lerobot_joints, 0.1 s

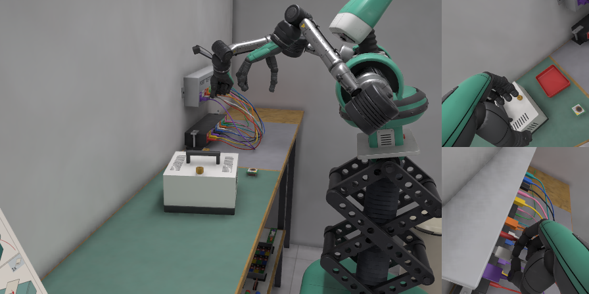R joints 122 -3 -112 56 -88 104 -31, 615 -23 186, 26 7 -96, -4 -100 -9, 0, tips 16 38 106, 20 53 109, 6 44 63, -10 43 56, -22 42 51. L joints -29 84 84 131 94 -96 36, 371 331 308, 0 0 -100, -100 0 0, 61, tips 15 -9 125, 21 -85 126, 4 -85 125, -12 -86 122, -27 -87 110. Torso joints 192. Base. Camera 125 1615 538, 26 -92 -30, -96 -27 1
{"right_j1.pos": 121.9, "right_j2.pos": -2.9, "right_j3.pos": -112.3, "right_j4.pos": 56.0, "right_j5.pos": -88.2, "right_j6.pos": 103.5, "right_j7.pos": -30.9, "right_grip.pos": 0, "right_thumb_x.pos": 15.9, "right_thumb_y.pos": 38.0, "right_thumb_z.pos": 106.3, "right_index_x.pos": 19.8, "right_index_y.pos": 52.7, "right_index_z.pos": 109.0, "right_middle_x.pos": 6.4, "right_middle_y.pos": 44.5, "right_middle_z.pos": 63.0, "right_ring_x.pos": -9.8, "right_ring_y.pos": 43.1, "right_ring_z.pos": 56.2, "right_little_x.pos": -22.3, "right_little_y.pos": 41.6, "right_little_z.pos": 51.1, "left_j1.pos": -29.1, "left_j2.pos": 84.4, "left_j3.pos": 84.3, "left_j4.pos": 131.4, "left_j5.pos": 93.9, "left_j6.pos": -96.2, "left_j7.pos": 36.0, "left_grip.pos": 63, "left_thumb_x.pos": 15.3, "left_thumb_y.pos": -9.2, "left_thumb_z.pos": 124.5, "left_index_x.pos": 20.9, "left_index_y.pos": -85.0, "left_index_z.pos": 125.6, "left_middle_x.pos": 4.1, "left_middle_y.pos": -84.7, "left_middle_z.pos": 125.3, "left_ring_x.pos": -12.4, "left_ring_y.pos": -85.6, "left_ring_z.pos": 121.6, "left_little_x.pos": -27.0, "left_little_y.pos": -87.1, "left_little_z.pos": 109.5, "t1.pos": 191.9, "forward.pos": 0.0, "left.pos": 0.0, "turn_left.pos": 0.0}

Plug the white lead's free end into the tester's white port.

{"right_j1.pos": 121.5, "right_j2.pos": -3.5, "right_j3.pos": -112.5, "right_j4.pos": 54.3, "right_j5.pos": -88.5, "right_j6.pos": 103.3, "right_j7.pos": -31.9, "right_grip.pos": 0, "right_thumb_x.pos": 18.8, "right_thumb_y.pos": 46.6, "right_thumb_z.pos": 101.7, "right_index_x.pos": 20.8, "right_index_y.pos": 42.6, "right_index_z.pos": 102.3, "right_middle_x.pos": 6.4, "right_middle_y.pos": 44.5, "right_middle_z.pos": 62.9, "right_ring_x.pos": -9.8, "right_ring_y.pos": 42.8, "right_ring_z.pos": 56.6, "right_little_x.pos": -21.9, "right_little_y.pos": 41.7, "right_little_z.pos": 51.4, "left_j1.pos": -29.3, "left_j2.pos": 84.6, "left_j3.pos": 84.1, "left_j4.pos": 131.1, "left_j5.pos": 93.7, "left_j6.pos": -96.0, "left_j7.pos": 36.0, "left_grip.pos": 63, "left_thumb_x.pos": 15.4, "left_thumb_y.pos": -8.9, "left_thumb_z.pos": 124.5, "left_index_x.pos": 20.9, "left_index_y.pos": -84.4, "left_index_z.pos": 125.6, "left_middle_x.pos": 4.1, "left_middle_y.pos": -84.4, "left_middle_z.pos": 125.3, "left_ring_x.pos": -12.4, "left_ring_y.pos": -85.8, "left_ring_z.pos": 121.6, "left_little_x.pos": -27.0, "left_little_y.pos": -87.2, "left_little_z.pos": 109.5, "t1.pos": 191.8, "forward.pos": 0.0, "left.pos": 0.1, "turn_left.pos": 0.0}
